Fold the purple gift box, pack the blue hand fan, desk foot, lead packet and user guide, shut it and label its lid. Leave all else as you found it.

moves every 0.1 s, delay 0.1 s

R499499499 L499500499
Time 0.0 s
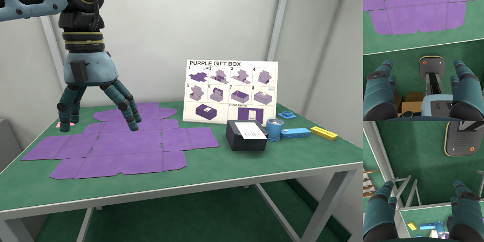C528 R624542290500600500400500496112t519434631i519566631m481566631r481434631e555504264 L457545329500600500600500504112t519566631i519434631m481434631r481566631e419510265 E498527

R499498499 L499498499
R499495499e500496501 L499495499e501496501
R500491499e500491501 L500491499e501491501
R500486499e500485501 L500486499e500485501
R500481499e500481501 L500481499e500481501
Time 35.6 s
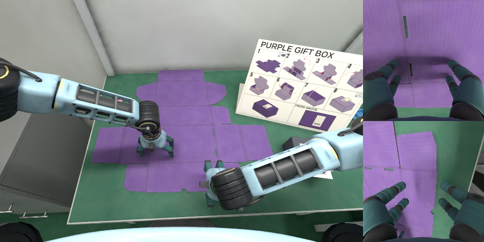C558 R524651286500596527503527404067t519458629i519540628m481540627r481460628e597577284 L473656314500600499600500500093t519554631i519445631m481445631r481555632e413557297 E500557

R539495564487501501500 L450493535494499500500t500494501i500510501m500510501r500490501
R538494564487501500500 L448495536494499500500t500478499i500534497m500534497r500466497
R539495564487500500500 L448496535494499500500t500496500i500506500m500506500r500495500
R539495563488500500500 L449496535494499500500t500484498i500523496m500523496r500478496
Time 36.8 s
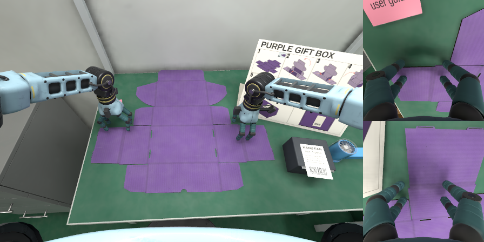C558 R557658337500600490502490400072t519456631i519544631m481544631r481456631e597569286 L432659341501598482600500503072t519544631i519456631m481456631r481543632e405563291 E500557

R492504482e502498499 L494504482
R489503477 L492504478
R488503472r500504500 L489504472t500498500
R486503466 L487504466
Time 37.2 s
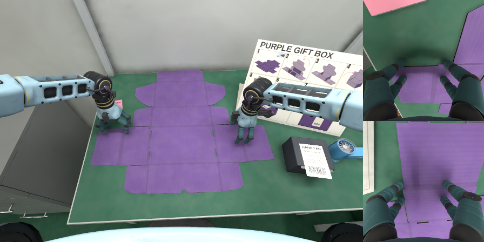C558 R555660334500600493502493400074t519455631i519544631m481544631r481452631e598569286 L430660338500599484600500502073t519546631i519456631m481456631r481543632e401563290 E500557

R486503462t500502501r500507500 L486504462e478492484
R485503461 L486504462t499497500e478496482
R486503463t500503501r500507501 L486503463e478499480
R487503467t500505501 L488503467e480503480
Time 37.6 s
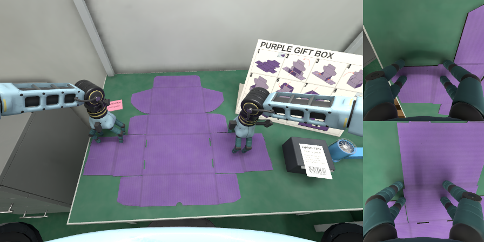C558 R552660325500600494502494400075t519453631i519544631m481544631r481454631e602568283 L426660329500599485600500502073t519545631i519456631m481456631r481543632e393559284 E500557

R489503471 L489503472
R491503477t500503500i500498500m500497500r500506500 L492503478
R494503483t500507500i500489500m500489500r500513500 L495503483
R496503488t500512500i500481499m500481499r500520499 L497503489
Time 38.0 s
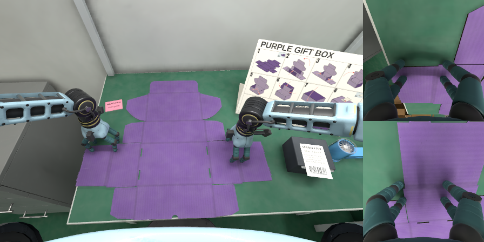C558 R548659315500600494502494400074t519454631i519544631m481544631r481455631e604568281 L423659319500599484600500502072t518544631i519456631m481456631r481543632e386559278 E500557

Rt500513499i500481498m500482498r500520498
Rt500508500i500493499m500493499r500510499 L499503495
R499503495t500494500i500515500m500515500r500487500
Rt500489500m500518501r500481501 Lt500499501
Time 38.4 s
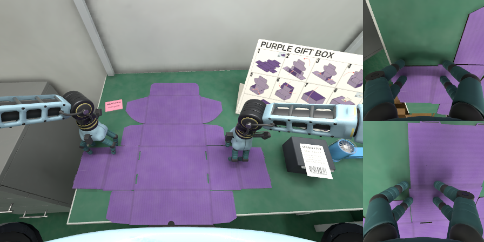C558 R547659313500600493502493400046t519465631i519527630m481526630r481471630e604568281 L422659317500599484600500502072t518544631i519456631m481456631r481543632e385559276 E500557

Rt500488501r500480501
Rt500491500i500506500r500480500
R500502500t500500496i500499493m500498493r500490494 L501502498t499505501i500493501m500494500r500507500
R499494501t500513485i500486482m500485482r500510482 L503491501t499519500i500478500m500482500r500519500
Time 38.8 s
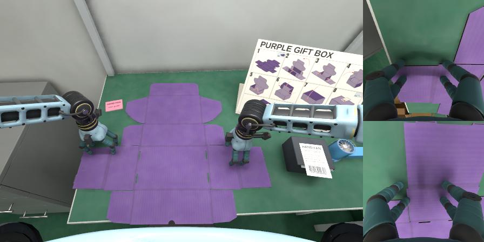C558 R547659313500600493503493400073t519454631i519543631m481543631r481461631e604568281 L422659317500599484600500503072t519544631i519456631m481456631r481543632e385559277 E500557

R497483499500500500500t500517483i500486483r500516483 L509480505t499527498i500471497m500479500r500522499
R490477491504500500500t500514485i500488486m500489486r500515486 L526477511502501500500t500522497r500516499
R482480479510501500500t500501499i500498499m500499499r500503499 L544482515504501500500t500508498i500493499
R474490468514501500500t500509496i500486493m500486493r500515493 L558491519505501500500t501498501i500502501
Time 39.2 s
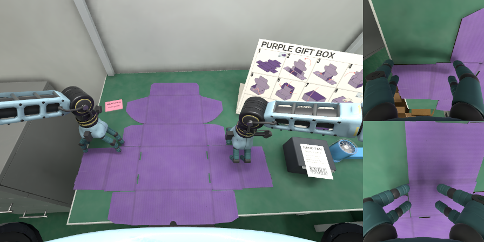C558 R546655312500600493502493400043t518471614i519529614m481529615r481470615e605567280 L425655318500599484600500502112t518569630i519431630m481437632r481563631e386557276 E500557

R469497462517501500500t500503498i500496498m500496498r500504498 L564496521506501500500i500505502
R466502460518500500500t500511493i500486492m500485492r500515492e490513506 L566499522506501500500t500497501e542503534
R464503459518500501500t500498499i500505500m500505500r500495500e483518510 L566500522506501500500e545503532
R463503458518500501500 L566499522507500499500
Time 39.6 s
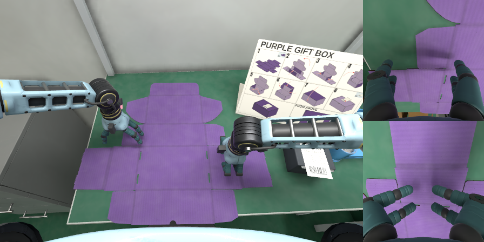C558 R537653302501599511502511401028t519477611i519521610m481520611r481479611e605569280 L444653325500599490600500501112t519567631i519433631m481434631r481566631e396558287 E500557

R463503459518501501500 L566499521507500499500
R465504461517501501500 L565500519507501499500
R467506464514501501500t500499500m500502500r500498500 L563502516
R471509469509501501500 L558504511504501499500
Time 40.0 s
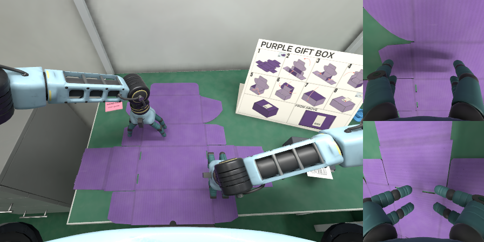C558 R524654289500595532501532405036t519474611i519526611m481526611r481474612e595578284 L466653333500600496600500501112t518566631i519434631m481434631r481566631e412560296 E500557

R476511474 L550506506
R485509483 L532505502
L516503500
R498502497
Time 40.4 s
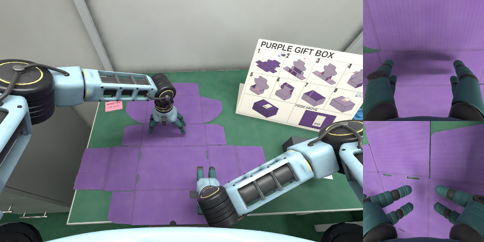C558 R516657280500592539500539408037t519473611i519526611m481527611r481473612e585588285 L483654336500600499600500500112t518566631i519434631m481434631r481566631e427564300 E500557

hold
hold
hold
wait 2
R501500499 L499499498
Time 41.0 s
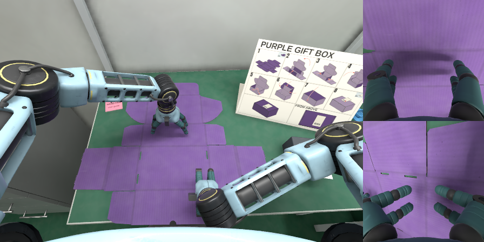C558 R515658279500592539500539408037t519473611i519526611m481527611r481473612e584589285 L485655336500600500600500500112t518566631i519434631m481434631r481566631e428564300 E500557

hold
hold
hold
L500499499 B499500500
B491503501
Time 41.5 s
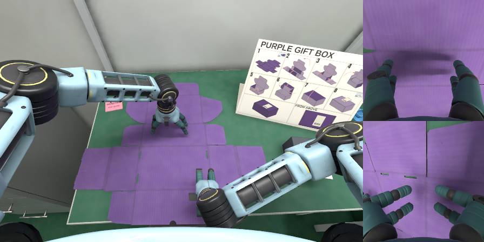C558 R516658279500592539500539408037t519473611i519526611m481527611r481473612e584589285 L485655336500600500600500500112t518566631i519434631m481434631r481566631e427564300 E500557

R500499499 B476508502
B462513503
B454515504
B455514504
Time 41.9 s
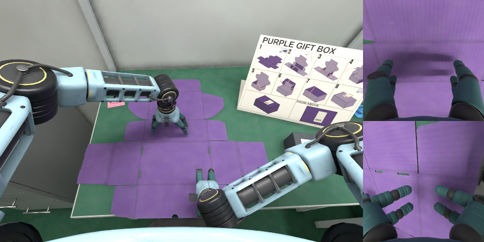C558 R515658277500592538500538408037t519473611i519526611m481527611r481473612e583589282 L484655335500600499600500500112t518566631i519434631m481434631r481566631e426563297 E500557

B465511504
B482506502
hold
hold
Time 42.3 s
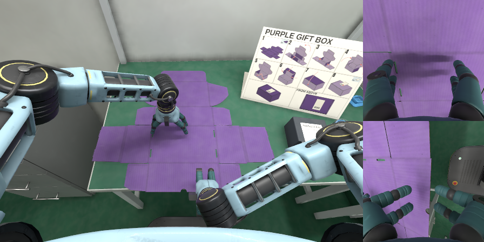C557 R516658281500592540500540408037t519473611i519526611m481527611r481473611e585589288 L485654338501600501600499500112t518566631i519434631m481434631r481566631e428564303 E500557

hold
hold
hold
hold
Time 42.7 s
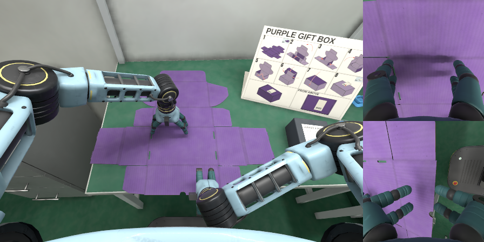C558 R516658279500592539500539408037t519473611i519526611m481527611r481473611e584588284 L485655336500600499600500500112t518566631i519434631m481434631r481566631e427564299 E500557

hold
hold
L500500500
hold
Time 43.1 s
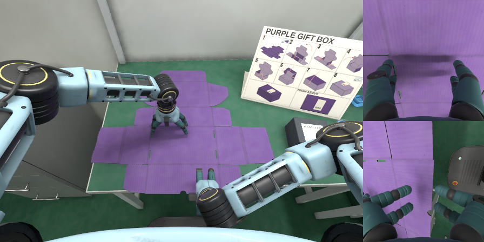C558 R516658279500592539500539408037t519473611i519526611m481527611r481473611e585589285 L485655336500600500600500500112t518566631i519434631m481434631r481566631e427564300 E500557

hold
R502500498 L502505497
R503503497 L504511497500499500500
R503512498 L505515497
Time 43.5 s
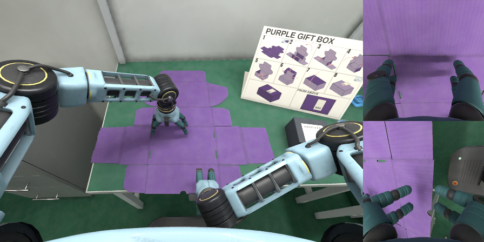C558 R516658279500592539500539408037t519473611i519526611m481527611r481473611e585589285 L485655336500600500600500500112t518566631i519434631m481434631r481566631e428564300 E500557

R502521500e495501502 L503513498
R501523504e493499504 L501511498
R500519507e494497505 L499508499501500500500
R500510510
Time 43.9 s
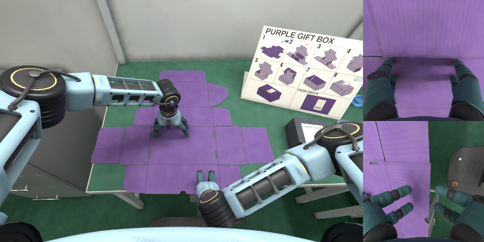C558 R517663279500592539500539408037t519473611i519526611m481527611r481473611e584589285 L486660336500600500600500501112t518566631i519434631m481434631r481566631e430567300 E500557

R500503511
R500495511
R500488509
R499485507499500500500 Lt501500500i500501500
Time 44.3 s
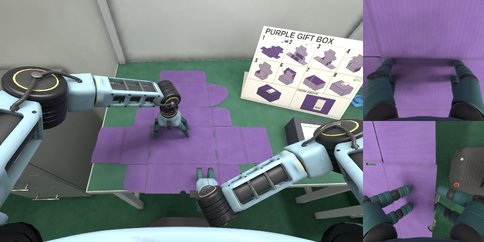C558 R517666283500592539500539408037t519473611i519527611m481527611r481473611e584588286 L486660336500600500600500501112t518566631i519433631m481434631r481566631e430567300 E500557

R499483506497500500500
R499479508495500500500
R500473510494500500500
R499468515494500500500
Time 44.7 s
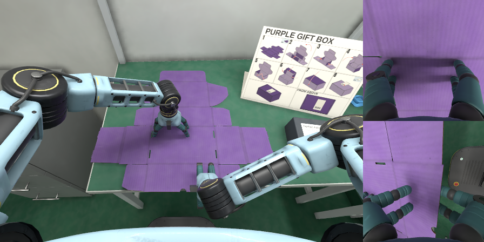C558 R517660285500593536500536407038t519473611i519528612m481527612r481473611e585585287 L486660336500600500600500501112t519566631i519433631m481433631r481566631e430567300 E500557

R499466520494500500500i500499499e508474508 Li500501501r500499501
R499467529
R499469536 Lm500502501
R499474543m500498499 Lt499500500
